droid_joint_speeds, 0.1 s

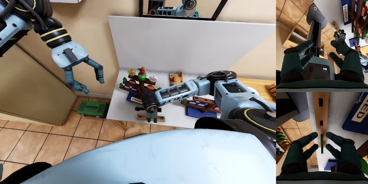R joints 57 44 -99 130 -125 94 -69, 254 -148 69, -7 -19 -98, 94 -34 0, 20, tips 19 -18 131, 19 18 131, -19 18 131, -19 -18 131. L joints 92 42 -70 108 -56 105 15, 343 98 390, -37 -20 -91, 48 -88 0, 43, tips 19 29 131, 19 -30 131, -19 -30 131, -19 29 131. Torso joints 777. Base. Head -14 60. Camera 118 -16 660, 48 -12 -87, -24 -97 0

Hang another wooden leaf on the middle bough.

[-0.08, -0.03, -0.09, -0.12, -0.13, -0.11, -0.06, 0.83, 0.000, 0.000, 0.000, 0.000, 0.000, 0.000, 0.000, 0.000, 0.000, 0.000, 0.000, 0.000, 0.00, 0.00, 0.00, 0.00, 0.00, 0.00, 0.00, 0.62, 0.000, 0.000, 0.000, 0.000, 0.000, 0.000, 0.000, 0.000, 0.000, 0.000, 0.000, 0.000, 0.000, 0.000, 0.000, 0.00, 0.00, 0.00]
